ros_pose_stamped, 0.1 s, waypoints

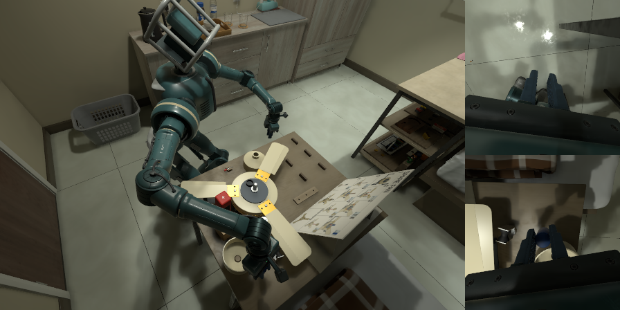R 441 -636 879, 23 -16 -96, -57 -82 0, 22. L 461 171 678, 0 1 -100, 34 -94 -1, 18. Base. Camera 341 -801 1607, -7 64 -77, 99 15 4
right_pose: {position: {x: 0.4415, y: -0.6357, z: 0.8788}, orientation: {x: 0.945, y: -0.297, z: 0.133, w: 0.043}}
right_gripper: {position: 0.0225}
left_pose: {position: {x: 0.4612, y: 0.1709, z: 0.6776}, orientation: {x: -0.985, y: -0.171, z: -0.001, w: 0.004}}
left_gripper: {position: 0.0177}
base: {forward: 0.0000, left: 0.0000, turn_left: 0.000}

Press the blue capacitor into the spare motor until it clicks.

right_pose: {position: {x: 0.4127, y: -0.6028, z: 0.9389}, orientation: {x: 0.947, y: -0.292, z: 0.130, w: 0.042}}
right_gripper: {position: 0.0000}
left_pose: {position: {x: 0.4608, y: 0.1710, z: 0.6768}, orientation: {x: -0.986, y: -0.168, z: -0.003, w: 0.005}}
base: {forward: 0.0002, left: 0.0002, turn_left: 0.000}
